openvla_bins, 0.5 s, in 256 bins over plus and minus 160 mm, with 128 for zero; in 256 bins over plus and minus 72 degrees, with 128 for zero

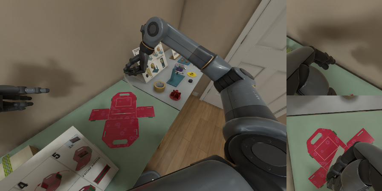R -83 -132 492, -89 38 24, 42 50 76, 0, tips 16 40 123, 24 53 124, 6 53 124, -14 43 56. L -410 3 364, 32 0 95, 89 -35 -30, 96, tips 17 13 122, 29 -106 123, 6 -107 125, -13 -40 67. Base. Head -16 46. Camera 565, 0 -69 -72

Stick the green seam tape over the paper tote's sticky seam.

128 128 128 128 128 128 0 128 128 128 128 128 128 128 128 128 128 128 128 155 129 157 124 143 118 255 128 128 128 128 128 128 128 128 128 128 128 128 128 128 128 128 128
